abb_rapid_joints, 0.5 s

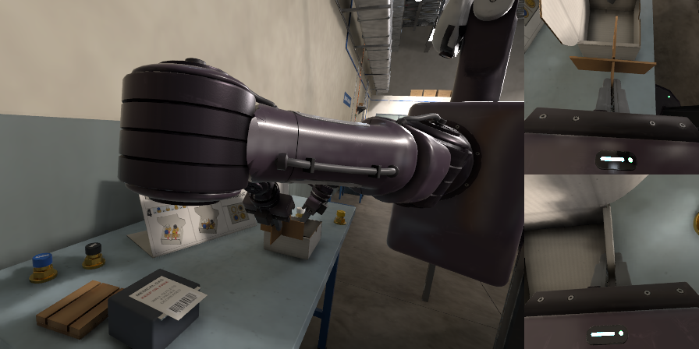R joints 102 49 -114 116 -55 -16 -48, 505 -153 49, 38 14 -91, 35 -94 0, 9. L joints 111 78 -114 136 -43 9 -100, 396 115 140, 23 -63 -74, -94 -34 0, 2. Torso joints 740. Base. Camera -32 621 391, 69 -70 -18, -70 -71 8
T_ROB_R: MoveAbsJ [102.1,49.3,-114.4,115.6,-55.2,-15.9,-48.2], vmax, fine, tool0;
T_ROB_R: g_MoveTo 8.9;
T_ROB_L: MoveAbsJ [110.5,78.3,-114.0,136.2,-42.9,8.8,-100.0], vmax, fine, tool0;
T_ROB_L: g_MoveTo 2.2;
Set_torso [739.5];
Set_base [0.0,0.0,0.0];

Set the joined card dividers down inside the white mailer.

T_ROB_R: MoveAbsJ [101.6,49.1,-114.6,115.3,-54.9,-16.2,-48.5], vmax, fine, tool0;
T_ROB_R: g_MoveTo 28.0;
T_ROB_L: g_MoveTo 0.3;
